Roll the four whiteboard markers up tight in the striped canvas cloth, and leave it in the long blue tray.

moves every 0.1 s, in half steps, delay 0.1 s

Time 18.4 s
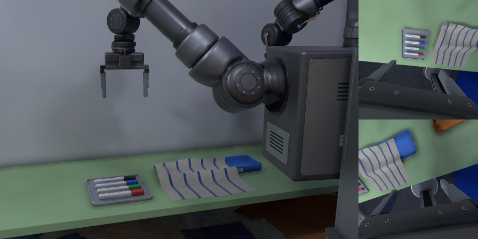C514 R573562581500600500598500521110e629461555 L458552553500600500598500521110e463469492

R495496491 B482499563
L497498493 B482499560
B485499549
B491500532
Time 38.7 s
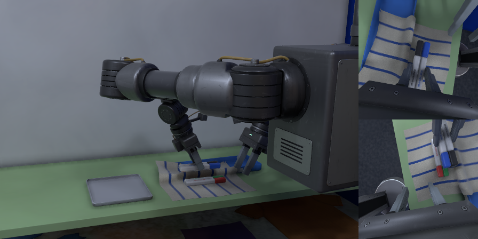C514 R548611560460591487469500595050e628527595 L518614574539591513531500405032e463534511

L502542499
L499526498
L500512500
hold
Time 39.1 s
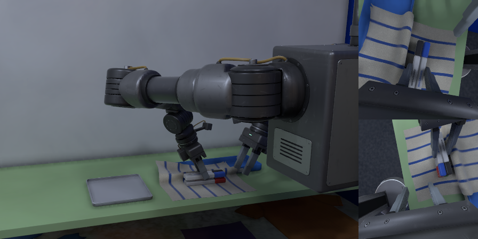C514 R548611560460591487469500595050e628527595 L520621574540591513531500405032e465539513

L500500500
hold
hold
L500500500500500500512
hold
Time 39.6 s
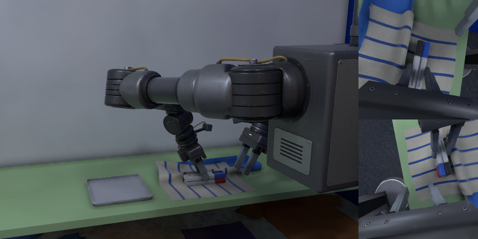C514 R548611560460591487469500595050e628527595 L520622574540591513531500405032e465539513

hold
hold
R500504500 L500488500
R501514497 L500468500
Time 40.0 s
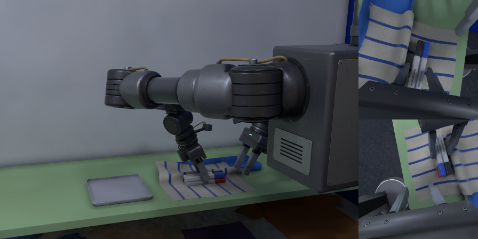C514 R548611560460591487469500595050e628527595 L520622574540591513531500405044e465539513

R501522497 L493456486
R501526497 L479462456
R501528497500502500500 L464478428499500498504e449482438
R500528496 L455494408e442490419
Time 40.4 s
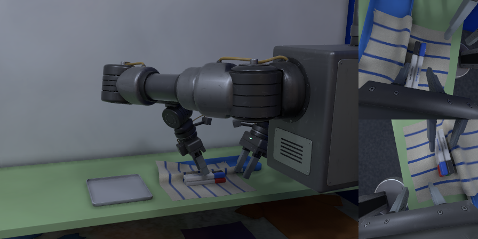C514 R548615559460591487469500595050e628530595 L519615571540591513531501405044e462536509

R500528496 L451504403499502498506
R501528497 L451510403
R501528497 L462518420
R502526499 L474532443
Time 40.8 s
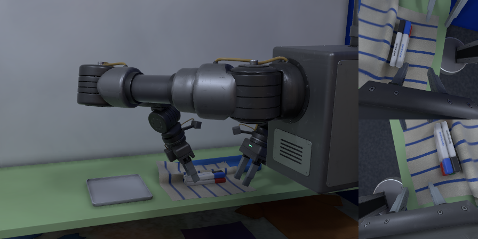C514 R548621559460591487469500595050e627535594 L510615553541590513530500405050e451535493

R501522497 L487542471
R500518500 L496548489
R500514500 L500540500
R500512500 L500532500
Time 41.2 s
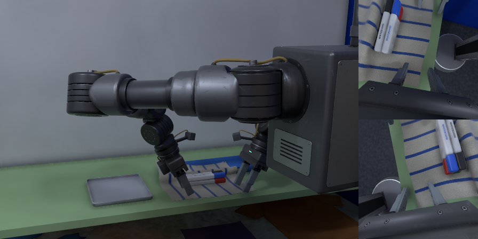C514 R548625558460591487470500595050e627539594 L506622545541590513530500405050e448539486

R500508500 L500518500
hold
R500506500499500498500 L500508500
hold
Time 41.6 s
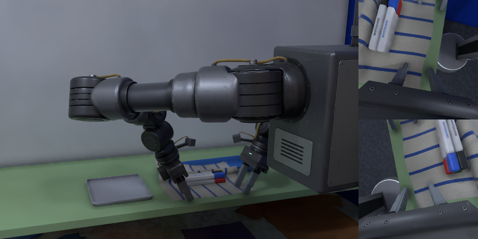C514 R548626558459590488470499595051e627540594 L506626545541590513530501405050e449541486

hold
R500506504497500499490 L499508503498500501491
R498506507497500499481 L496506508498500501482
R498506511 L496506512
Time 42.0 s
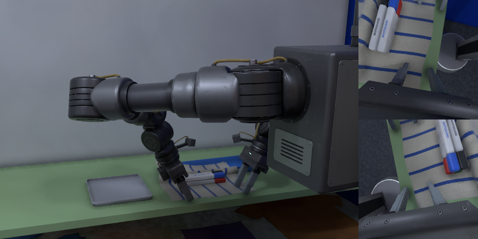C514 R548626558460591488470499595050e627540594 L506626545541590514530501405049e449541486

R497506510499500498480 L496506512497498499475
R499506509 L498506507
R500506504499500498490 L499506503496500500490
R497506510 L498506507
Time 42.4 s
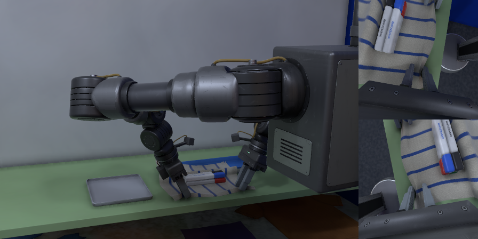C514 R548626561460591488470499595022e627540594 L505626548541590514531501405022e449541487

R497506510497500499494e500498500 L496506508498500501494
R496506512497500499494e500498500 L496506512500500500494
R496506512e500500500 L496506512
R495506510500500500500
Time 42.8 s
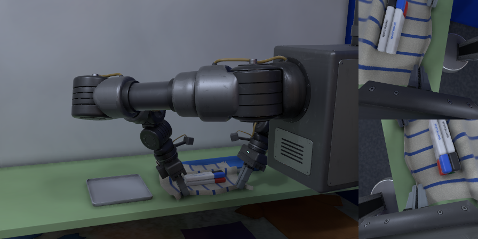C514 R547626562460591487470500595003e627539594 L505626549540590513530500405003e450541489

R497506510
hold
hold
hold
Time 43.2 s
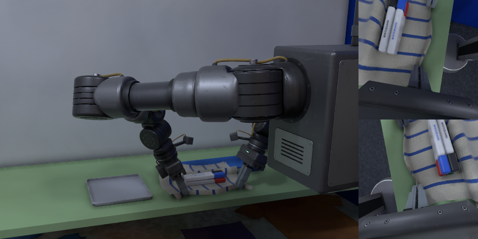C514 R547626563460591487470500595003e627539594 L505626549541590513530500405003e450541489

R502500499 L500502500
R506496493 L505496492
R512494481500500500495 L511496479500500500495
R518494468 L517496466e492494484
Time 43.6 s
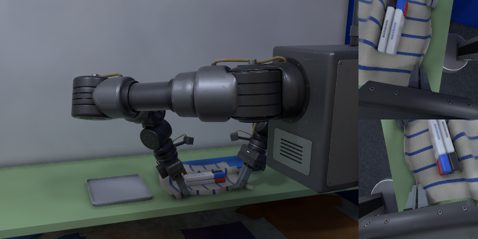C514 R548626562460591487470500595002e628539594 L505626549541590513530500405003e450541489

R522496457 L521496458
R522498457 L522496457
R518500463e492496496 L516500464
R513500472e490494495 L513500472
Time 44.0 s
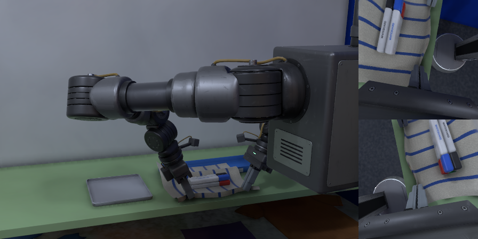C514 R552625555459590487470500595002e629539594 L510625541541590513530500405002e448541485

R507494485499500498500e496494500 L506494487497500499500
R503488497497500497500e501490502 L502486499496500500500
R496478517493500498500 L494476519493500498500
R490470531490500497500 L489470534491500499500
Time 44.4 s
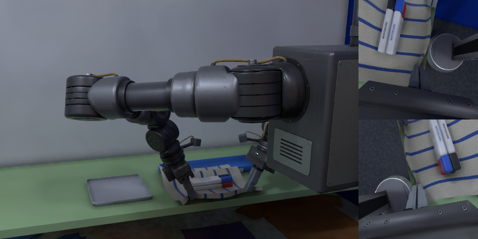C514 R553624552460591487470501595002e628538594 L510624538541590512530499405002e448540483

R486466542488500496500 L486468544489500498500
R486468542485500495500 L488470543486500497500
R486472544481500494500 L486472544481500494500
R486476544476500494500 L486478542476500492500
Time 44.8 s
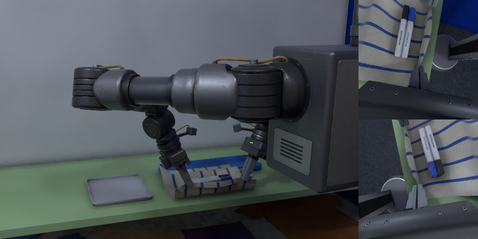C514 R550618559463590480470509595002e630534595 L508618546543590505530491405002e450536490

R488486543471500492500 L488486541469500490500
R489496540466500489500 L489496538464500490500
R489506538466500489500 L489506538464500490500
R487510539469500490500 L489512538467500491500e585490603
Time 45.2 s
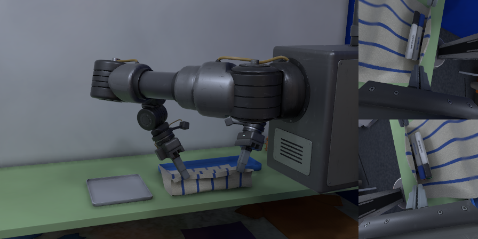C514 R548615567468587463471529591002e629533595 L506615553549586488529471409002e458533505

R489516534474500493500 L489518534474500493500e588492591
R492520524481500494500 L492518529483500496500
R498516511 L495514515
R499506503
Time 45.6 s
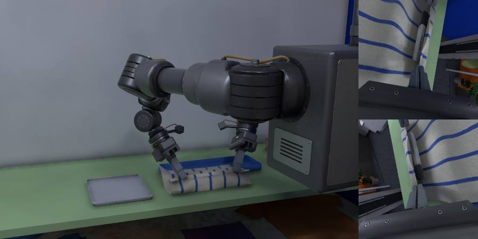C514 R546618574473580446473548584002e622537592 L504618561554579472526452416002e474532522

R500500500
L499502498
hold
hold
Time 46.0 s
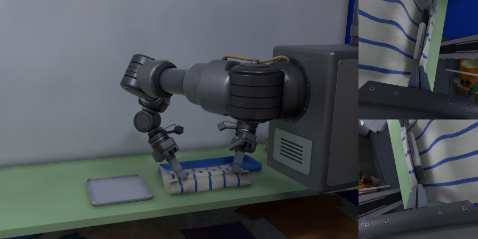C514 R546619574473580446473547584002e621537592 L503619561554579472526452416002e476533524

hold
R498500505500500500514 L498500505500500500514
R496498512502500499518 L497500510501500502518
R496488517510500503500 L496490517510500505500
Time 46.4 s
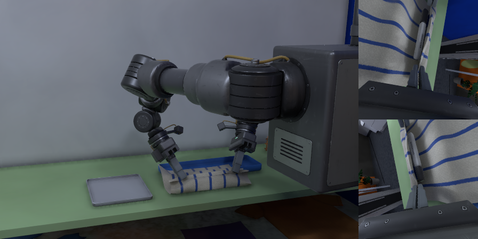C514 R545619575473580446474547584009e621537592 L503619561554579472526452416012e476533524

R494478519522500507509 L496478518522500507506
R493470522529500510500 L493468520531500510500
R491470527531500510507 L490466525533500509507
R488476541529500508500 L486474544531500510500
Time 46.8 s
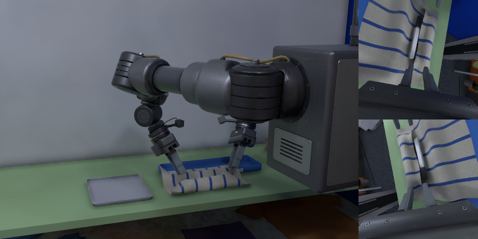C514 R544615579469585458472533590031e623533593 L502615565549585484528467410031e470530519

R483488558526500507507e496470500 L483488562526500507507
R478498572524500508500 L478498577522500507500
R476504579522500507507 L476504584522500507507
R476504579522500507500 L474506585522500507500
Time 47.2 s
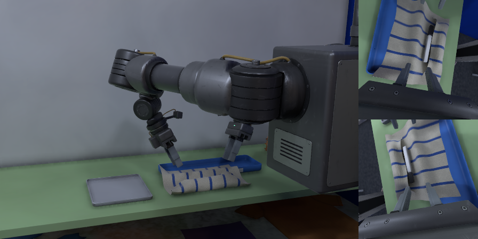C514 R540612591464590474470515594045e623528593 L498612578545589499530484406045e468528517

R477504575519500506504 L475506582522500507504
R480504565517500504500 L478506568517500506500
R483504551512500504500 L487504550512498504500
R492502531510500503500 L493504528
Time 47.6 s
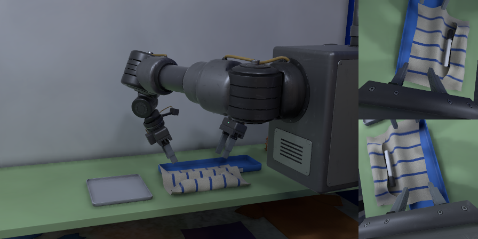C514 R536613605461591485469503595050e618528591 L493613592541590511530498405050e476530524

L497502510503500501500
R500498500 L500500500
hold
hold
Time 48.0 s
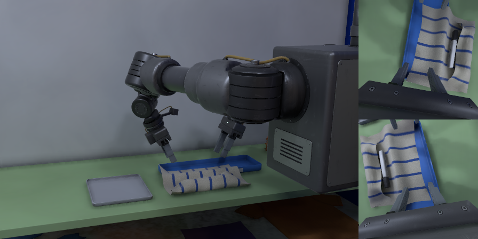C514 R535613607460591487469500595050e617529591 L493613595541591512530500405050e478531526

R487504483500500500507
R475508467500500500517
R461512448
R458514445500500500518e470510483
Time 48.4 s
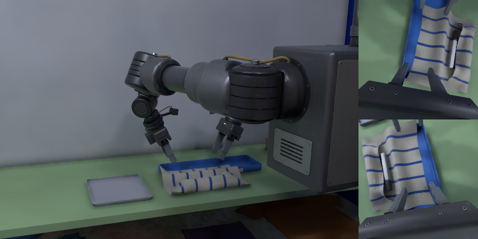C514 R532614603460591487469500595064e616529590 L493614595541591512530500405050e478531525

R458520445e465512485
R465528453e470518483
R481536467e481524490
R493542481
